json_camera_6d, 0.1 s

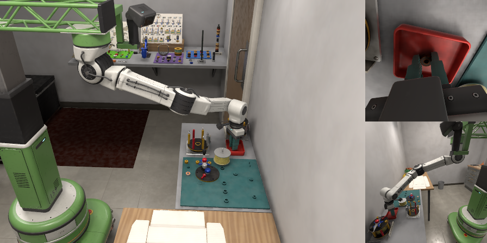R 267 129 1497, -1 86 51, 35 48 -80, 20. Base. Camera 897, 1 -86 -51
{"arm": {"position": [0.267, 0.129, 1.497], "rotation": [0.935, -0.172, 0.309, 0.353, 0.480, -0.803], "gripper": 0.020}, "base": [0.000, 0.000, 0.000]}

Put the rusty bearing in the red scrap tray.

{"arm": {"position": [0.267, 0.131, 1.498], "rotation": [0.935, -0.173, 0.309, 0.354, 0.480, -0.802], "gripper": 0.032}, "base": [0.000, 0.000, 0.000]}
